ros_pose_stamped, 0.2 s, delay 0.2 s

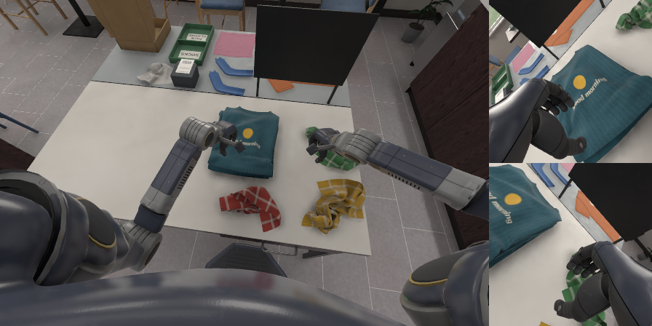R 502 -185 993, 0 0 -100, 97 26 0, 52, tips 15 13 124, 21 80 125, 4 80 125, -12 81 122, -28 82 109. L 484 124 993, 0 0 -100, -97 26 0, 52, tips 15 -13 124, 21 -80 125, 4 -80 126, -13 -81 122, -27 -83 109. Base. Head 8 62. Camera 97 12 1611, 46 6 -88, 14 -99 0
right_pose: {position: {x: 0.5024, y: -0.1845, z: 0.9926}, orientation: {x: 0.610, y: 0.792, z: -0.002, w: 0.001}}
right_gripper: {position: 0.0519}
right_thumb: {thumb_x: 0.0154, thumb_y: 0.0133, thumb_z: 0.1244}
right_index: {index_x: 0.0209, index_y: 0.0803, index_z: 0.1252}
right_middle: {middle_x: 0.0040, middle_y: 0.0800, middle_z: 0.1253}
right_ring: {ring_x: -0.0121, ring_y: 0.0806, ring_z: 0.1219}
right_little: {little_x: -0.0278, little_y: 0.0824, little_z: 0.1094}
left_pose: {position: {x: 0.4835, y: 0.1241, z: 0.9927}, orientation: {x: 0.609, y: -0.793, z: 0.001, w: 0.001}}
left_gripper: {position: 0.0516}
left_thumb: {thumb_x: 0.0150, thumb_y: -0.0133, thumb_z: 0.1245}
left_index: {index_x: 0.0207, index_y: -0.0798, index_z: 0.1254}
left_middle: {middle_x: 0.0038, middle_y: -0.0800, middle_z: 0.1257}
left_ring: {ring_x: -0.0127, ring_y: -0.0809, ring_z: 0.1217}
left_little: {little_x: -0.0274, little_y: -0.0829, little_z: 0.1094}
base: {forward: 0.0000, left: 0.0000, turn_left: 0.000}
head: {pan: 0.141, tilt: 1.081}

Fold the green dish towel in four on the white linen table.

right_pose: {position: {x: 0.5022, y: -0.1865, z: 0.9923}, orientation: {x: 0.610, y: 0.792, z: -0.001, w: 0.001}}
right_gripper: {position: 0.0513}
right_thumb: {thumb_x: 0.0161, thumb_y: 0.0132, thumb_z: 0.1244}
right_index: {index_x: 0.0209, index_y: 0.0801, index_z: 0.1251}
right_middle: {middle_x: 0.0041, middle_y: 0.0794, middle_z: 0.1255}
right_ring: {ring_x: -0.0121, ring_y: 0.0806, ring_z: 0.1220}
right_little: {little_x: -0.0277, little_y: 0.0818, little_z: 0.1094}
left_pose: {position: {x: 0.4834, y: 0.1223, z: 0.9929}, orientation: {x: 0.609, y: -0.793, z: 0.000, w: 0.001}}
left_gripper: {position: 0.0514}
left_thumb: {thumb_x: 0.0151, thumb_y: -0.0132, thumb_z: 0.1244}
left_index: {index_x: 0.0206, index_y: -0.0799, index_z: 0.1255}
left_middle: {middle_x: 0.0037, middle_y: -0.0802, middle_z: 0.1258}
left_ring: {ring_x: -0.0127, ring_y: -0.0808, ring_z: 0.1217}
left_little: {little_x: -0.0273, little_y: -0.0829, little_z: 0.1094}
base: {forward: 0.0179, left: -0.0978, turn_left: -0.001}
